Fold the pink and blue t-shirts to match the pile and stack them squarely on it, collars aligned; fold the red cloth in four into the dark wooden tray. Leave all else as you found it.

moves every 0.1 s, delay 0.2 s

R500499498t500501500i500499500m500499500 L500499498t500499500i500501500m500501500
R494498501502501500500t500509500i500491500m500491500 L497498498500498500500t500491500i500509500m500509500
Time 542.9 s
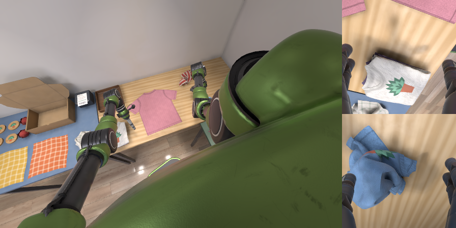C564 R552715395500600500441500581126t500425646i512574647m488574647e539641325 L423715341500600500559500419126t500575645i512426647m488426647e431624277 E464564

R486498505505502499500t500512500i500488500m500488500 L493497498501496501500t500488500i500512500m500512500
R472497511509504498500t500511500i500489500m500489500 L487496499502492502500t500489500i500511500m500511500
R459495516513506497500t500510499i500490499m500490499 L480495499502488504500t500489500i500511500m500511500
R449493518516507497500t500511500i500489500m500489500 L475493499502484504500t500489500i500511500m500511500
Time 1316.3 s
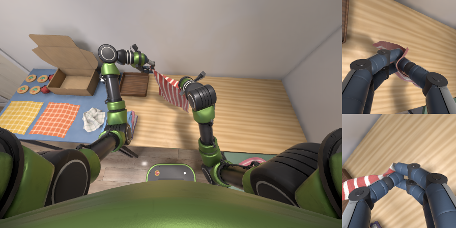C563 R522631351520583552571525434000t500498643i512502646m488499644e549654258 L471631386542583537589455501000t500502645i512497646m488496648e439641294 E500563

hold
hold
hold
L501498498
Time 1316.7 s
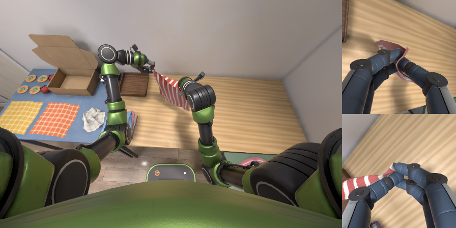C563 R522632351520583552571525434000t500498643i512502646m488499644e549654258 L471632386542583537589455501000t500502645i512497646m488496648e439641294 E500563

hold
hold
hold
hold
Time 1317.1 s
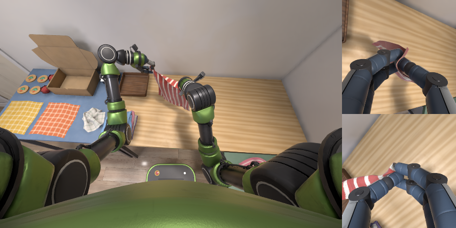C563 R522632351520583552571525434000t500498643i512502646m488499644e549654258 L471631386542583537589455501000t500502645i512497646m488496648e439641294 E500563

hold
hold
hold
hold
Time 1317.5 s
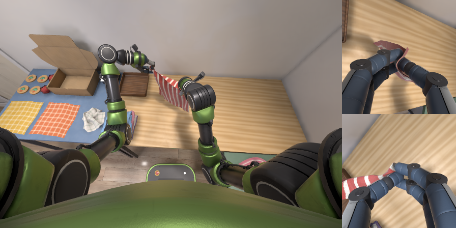C563 R522632351520583552571525434000t500498643i512502646m488499644e549654258 L471631386542583537589455501000t500502645i512497646m488496648e439641294 E500563

hold
hold
R502505502 L502505502
R504512505500500501500 L505512505499501500500
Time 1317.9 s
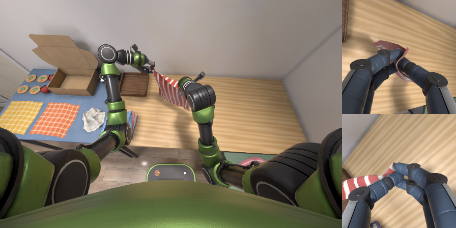C563 R522632351520583552571525434000t500498643i512502646m488499644e549654258 L471631386542583537589455501000t500502645i512497646m488496648e439641294 E500563

R508521510 L509521511498501500500
R511527515499500502500 L512527515
R514529519498500502500 L515529519498500501500
R516529522498500502500 L516530521497500502500
